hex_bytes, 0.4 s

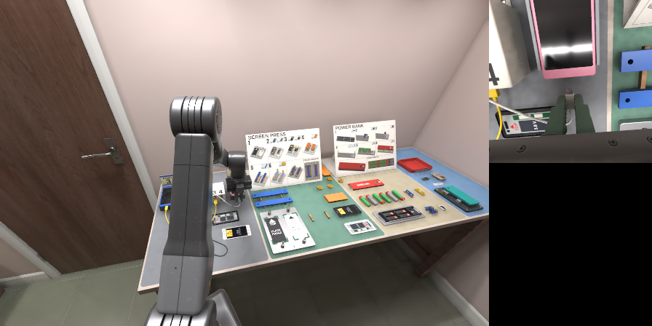R -26 662 643, 0 100 0, 98 0 20, 11. Base. Camera 1516, 0 58 82, 100 0 0

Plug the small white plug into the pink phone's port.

82A80D83C800800800FFF800800800
